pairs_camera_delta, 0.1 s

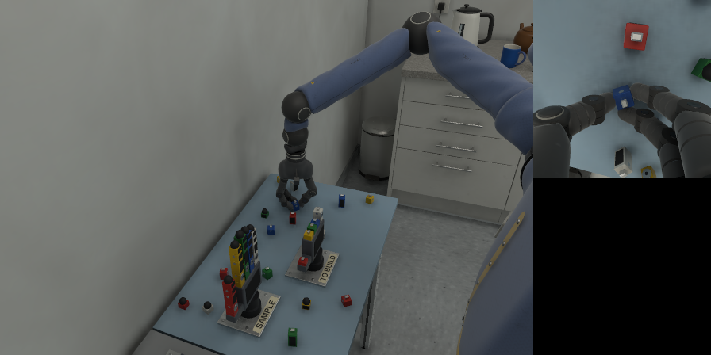R 99 81 1522, 4 81 58, -100 -1 9, 8, tips 0 -18 175, 15 19 178, -15 6 176. Base. Camera 941, -4 -83 -55

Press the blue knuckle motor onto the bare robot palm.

position x=+0 y=-1 z=-3 rotation rx=+0.4 ry=-0.8 rz=-0.6 grip=-8 thumb thumb_x=+0 thumb_y=+24 thumb_z=-12 index index_x=+0 index_y=-24 index_z=-11 middle middle_x=+0 middle_y=-14 middle_z=-7 | base forward=+0 left=+0 turn_left=+0.0
